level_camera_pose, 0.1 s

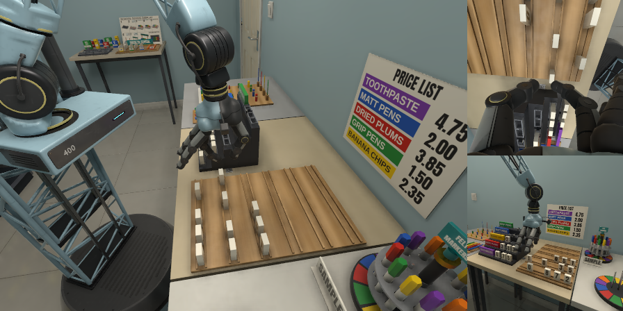R -38 388 512, 7 100 1, -99 7 -15, 22, tips 0 -24 176, 30 124 157, 0 21 178, -30 125 157. Base. Camera 525, -2 61 79, 100 3 0
R491597378507600501401507485022t500500500i500500500m500500500r500500500 B500500500

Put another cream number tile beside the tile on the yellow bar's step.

R492601365507600501401507485022i500501499
